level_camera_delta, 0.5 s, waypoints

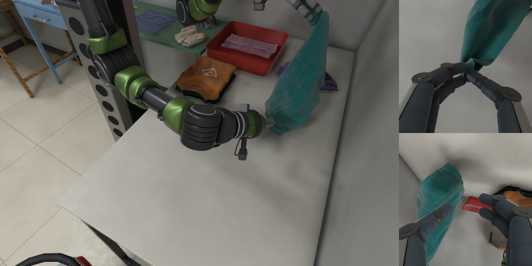R 148 472 450, 36 64 68, -93 26 25, 40, tips 0 -29 145, 12 28 146, -12 28 146. L 285 251 619, 72 44 -54, 38 40 84, 0, tips 0 10 145, 12 -7 145, -12 -5 147. Base. Camera 659, 0 76 65, 100 0 0

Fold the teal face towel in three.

R500500499500500500499t500500500i500500500m500500500 L506501501460497519500t500491496i500504498m500509496 B500500500
